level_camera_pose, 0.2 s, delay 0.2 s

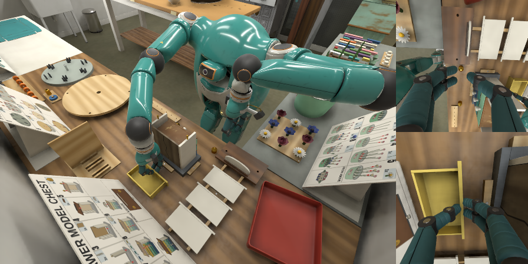R -163 631 351, 1 100 0, 64 -1 77, 1, tips 0 -10 145, 12 8 147, -12 8 147. L 125 481 425, -1 100 0, -65 -1 -76, 17, tips 0 18 145, 12 -16 147, -12 -16 146. Base. Camera 668, 1 76 65, 100 -1 0
R459658338501600500564499577001t500500500i500500500m500500500 L531620356499600500435499424017t500500500i500500500m500500500 B500500500

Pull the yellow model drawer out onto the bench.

R459658338501600500564499577007t500496500i500504500m500504500 L531620356499600500435499424018t500501500i500499500m500499500
